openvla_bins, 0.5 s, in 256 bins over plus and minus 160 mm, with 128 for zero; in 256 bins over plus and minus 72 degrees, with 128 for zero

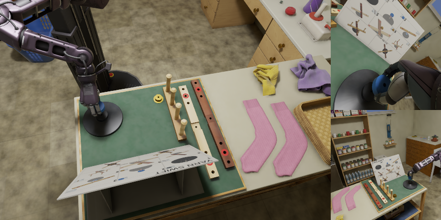R -263 -11 830, -4 51 86, 12 86 -50, 41, tips 13 9 104, 20 62 105, 5 63 105, -9 36 47, -18 35 43. Base. Camera 1678, 4 -51 -86

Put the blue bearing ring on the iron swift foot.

128 133 137 128 128 128 83 128 128 128 128 128 128 128 128 128 128 128 128 128 128 128 128 128 128
